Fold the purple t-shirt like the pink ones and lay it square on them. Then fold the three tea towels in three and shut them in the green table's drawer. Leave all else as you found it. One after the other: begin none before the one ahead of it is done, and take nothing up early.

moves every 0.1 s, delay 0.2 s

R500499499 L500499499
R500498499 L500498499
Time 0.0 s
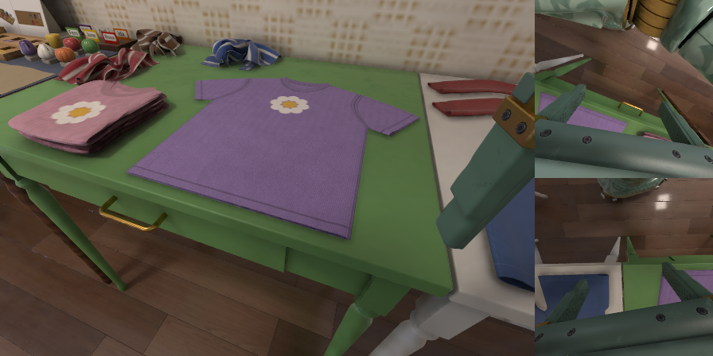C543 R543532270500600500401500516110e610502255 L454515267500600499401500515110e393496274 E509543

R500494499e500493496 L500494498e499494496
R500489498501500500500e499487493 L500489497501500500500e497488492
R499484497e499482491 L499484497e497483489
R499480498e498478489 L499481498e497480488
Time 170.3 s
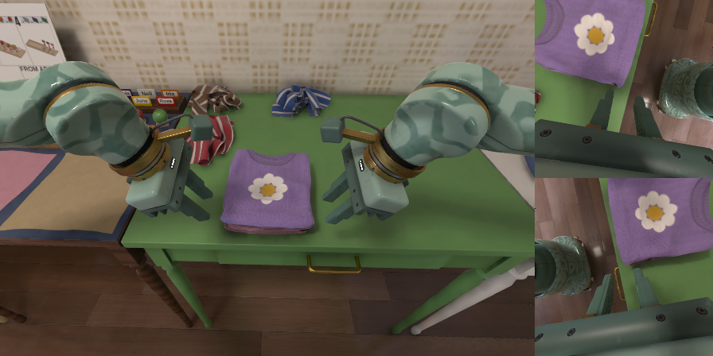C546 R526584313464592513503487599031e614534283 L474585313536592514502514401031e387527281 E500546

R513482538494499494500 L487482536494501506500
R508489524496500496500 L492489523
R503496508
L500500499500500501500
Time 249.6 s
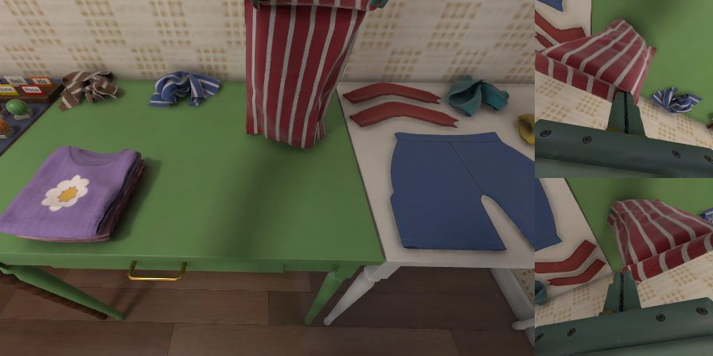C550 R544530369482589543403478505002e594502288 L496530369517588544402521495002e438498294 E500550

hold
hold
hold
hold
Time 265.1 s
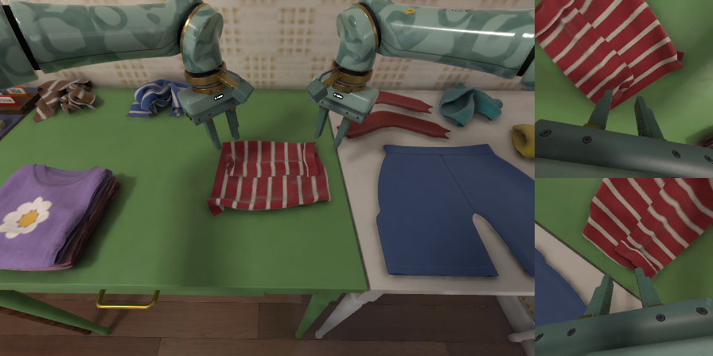C550 R532589352491600498422494562035e586526300 L477590350510600499423506437034e421524301 E500550

R496501509498515502500 L499501510498485498500
R496502509498515502503 L500502510498485498503
R496503510498515502500 L501503510498485498500
R496503510498515501500 L500504510498485499500
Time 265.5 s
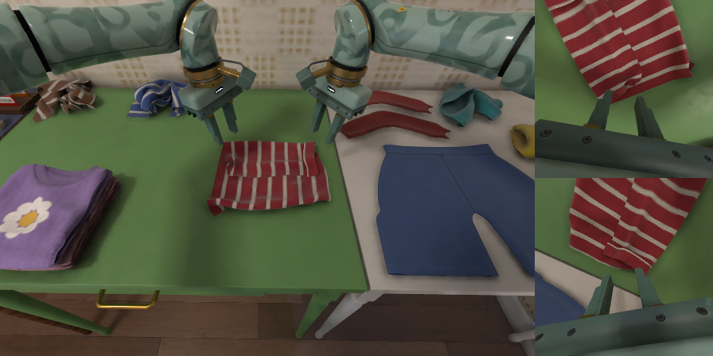C550 R530590356488599498436494577035e582528301 L477591354512599498438506422034e423526301 E500550

R496504509497515501500 L500505510497485499500
R497505509497515502500 L500505510497485498500
R497506509498514502500 L500505511497485498500
R497506510497514501500 L501506511497485498500
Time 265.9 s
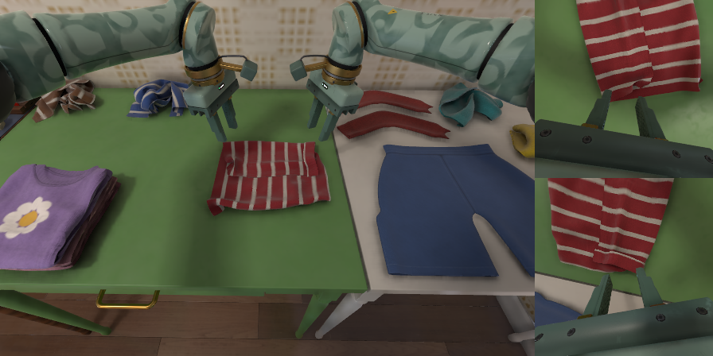C550 R528592361485599497459497591038e577531303 L477593359515599497460504408037e427529303 E500550

R497507510497515501500 L501506510497486499500
R498507509497515501500 L501507510496486499500
R499507509497515501500 L502507511496485499500
R498507509497513501500 L502507510497487499500
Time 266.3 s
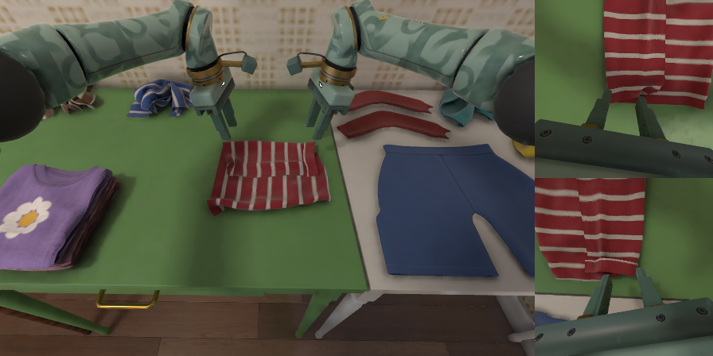C550 R527595365481598496480501598038e572534304 L477596364519598496482500402037e432533303 E500550

R499504505498508500500 L501504505498492499500
L500501501
hold
hold
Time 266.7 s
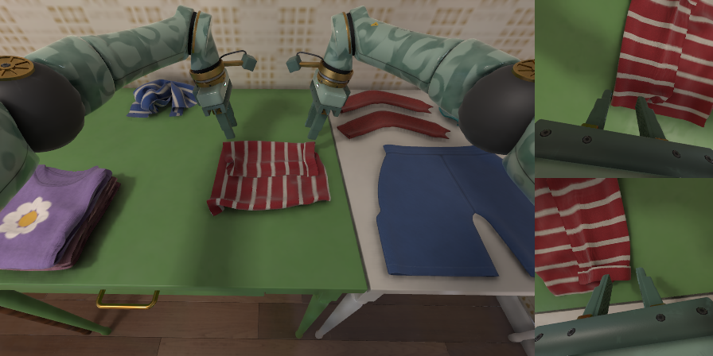C550 R526598368479598494498505600038e565537304 L477599368521598495500494400037e439536304 E500550

hold
hold
R499508499499500499500 L500508501500500501500
R498516497499500498500 L500517502499500502500
R497518497499500498500 L500519502499500503500
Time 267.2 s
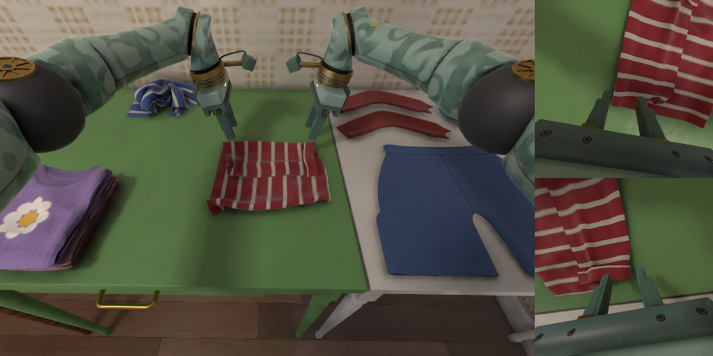C550 R526598369480598495499505600038e565537304 L477599368521598495500495400037e439537304 E500550

R499516498499500498500 L501516501
R499513498 L501514500500500502500
R499511498500499499500 L500512500
R501509499500500499500 L500510499500500501500
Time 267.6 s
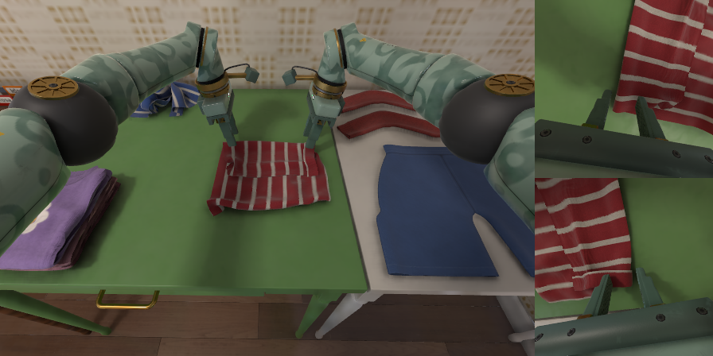C550 R526605368483598493499507600038e561541304 L477606369518598494501494400037e447542304 E500550

R500507499500500499500 L500508499500500501500
R499504499501500499500
hold
hold
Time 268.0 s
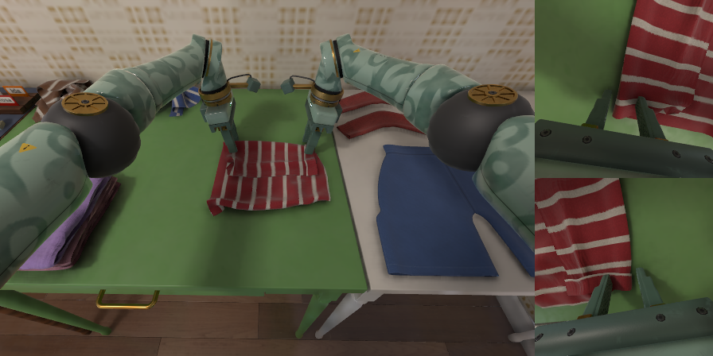C550 R526609367484598492498507600038e559544304 L477611369516598493501493400037e453546303 E500550

L499500499
hold
L500499500
hold
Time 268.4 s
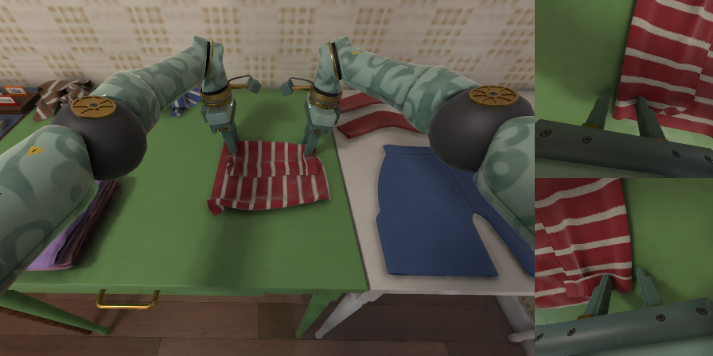C550 R525610367484599493499507600038e560544304 L477611369516599493501493400037e453546303 E500550

hold
hold
hold
R500499500500500500494 L500499499500500500494
hold
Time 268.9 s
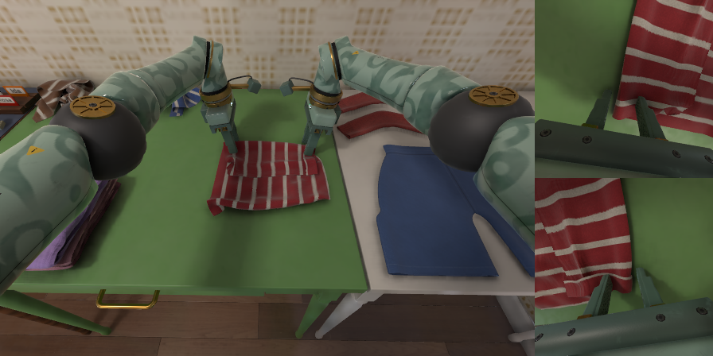C550 R525610367484599493499507600038e560544304 L477611369516599493501493400037e453546302 E500550

hold
hold
R500500499500500500494 L500499500500500500494
hold
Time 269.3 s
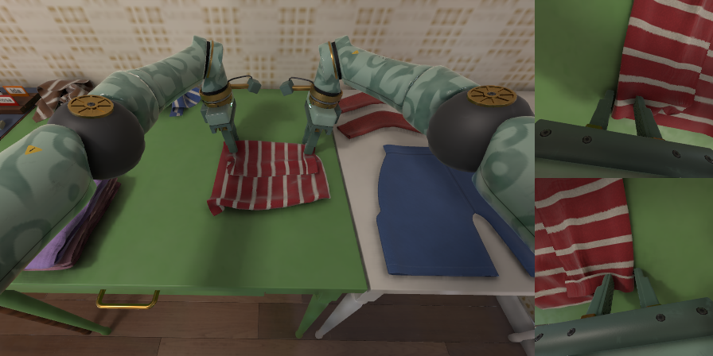C550 R525610367485599493499507600032e559544304 L477611369516599493501493400031e453546303 E500550

R500500500500500500497
hold
L500500499
hold
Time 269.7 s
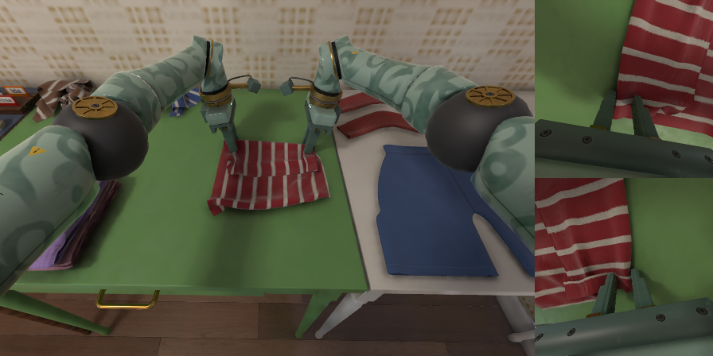C550 R525610368485599493499507600023e559544304 L477611369516599493501493400025e454546302 E500550

R500500499500500500496 L500500499500500500493
L500499500
L500499500
hold
